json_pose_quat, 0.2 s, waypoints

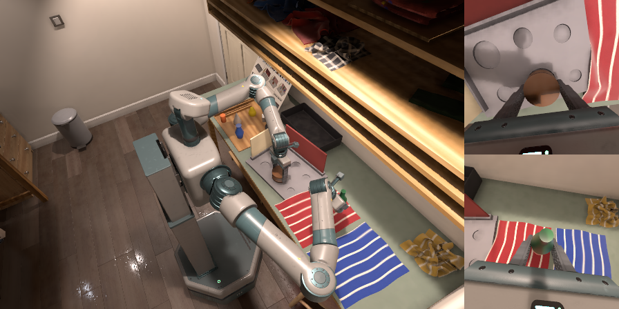R 539 -401 171, 55 -1 -83, -2 -100 0, 47. L 448 -55 57, 0 0 -100, -3 -100 0, 83. Base. Camera -90 -838 1318, 23 62 -75, 88 -46 -11
{"right": {"position": [0.539, -0.401, 0.171], "rotation": [0.002, 0.957, -0.011, 0.289], "gripper": 0.047}, "left": {"position": [0.448, -0.055, 0.057], "rotation": [0.002, 1.000, -0.014, -0.002], "gripper": 0.083}, "base": [0.000, 0.000, 0.000]}

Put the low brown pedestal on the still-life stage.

{"right": {"gripper": 0.041}, "left": {"position": [0.447, -0.055, 0.054], "rotation": [0.002, 1.000, -0.013, -0.002], "gripper": 0.076}}
